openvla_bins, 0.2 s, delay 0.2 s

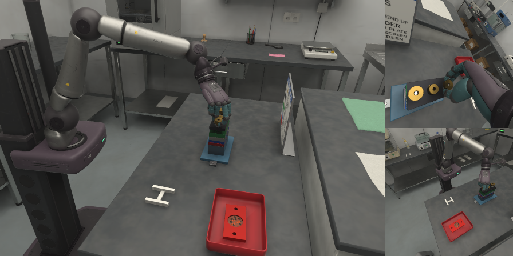R 90 -27 927, 0 87 49, 58 40 -71, 19, tips 13 30 124, 24 63 125, 6 65 125, -10 43 56, -22 42 51. Base. Camera 573, 1 -87 -49

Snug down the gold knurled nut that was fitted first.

128 128 128 128 128 128 12 125 122 131 128 131 129 128 132 130 128 128 128 128 128 128 128 128 128
